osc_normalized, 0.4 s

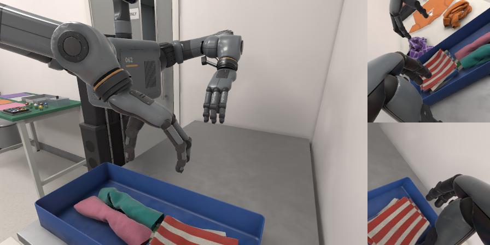R 443 -343 1072, -1 0 -100, 92 40 0, 85, tips 16 -4 124, 28 97 125, 6 97 124, -17 97 122. L 451 -50 1084, 0 0 -100, -12 99 0, 85, tips 17 4 124, 28 -98 125, 6 -97 125, -17 -97 121. Base. Camera 661 -621 1260, -46 83 -32, 87 49 0

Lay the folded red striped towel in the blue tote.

done
